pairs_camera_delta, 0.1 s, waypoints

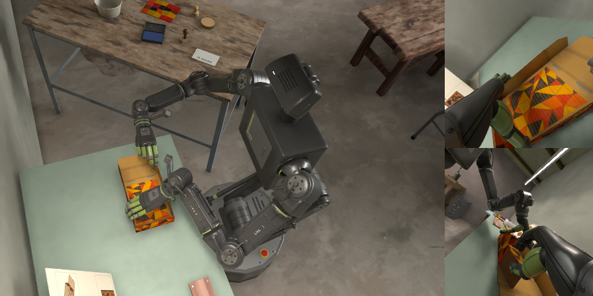R -269 55 1492, 8 97 24, 28 21 -94, 32, tips 15 23 125, 24 70 126, 6 71 126, -10 40 66, -22 39 60. L -264 214 1423, -11 53 84, 95 -20 24, 96, tips 15 37 105, 21 -131 106, 4 -130 108, -13 -131 105, -31 -125 84. Base. Camera 1371, 15 -53 -83

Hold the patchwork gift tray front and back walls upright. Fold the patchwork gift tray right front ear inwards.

R: position x=-12 y=+42 z=-28 rotation rx=+0.1 ry=+0.1 rz=+0.1 grip=+1 thumb thumb_x=-1 thumb_y=-1 thumb_z=+0 index index_x=+0 index_y=+1 index_z=+0 middle middle_x=+0 middle_y=+0 middle_z=+1 ring ring_x=+0 ring_y=+0 ring_z=+0 little little_x=+0 little_y=+0 little_z=+0 | L: position x=-1 y=+7 z=+7 rotation rx=-0.7 ry=-0.9 rz=+0.3 thumb thumb_x=+0 thumb_y=-1 thumb_z=+1 index index_x=+0 index_y=+3 index_z=+3 middle middle_x=+0 middle_y=+0 middle_z=+1 ring ring_x=+0 ring_y=+0 ring_z=+0 little little_x=+0 little_y=+0 little_z=+0 | base forward=+0 left=+0 turn_left=+0.0
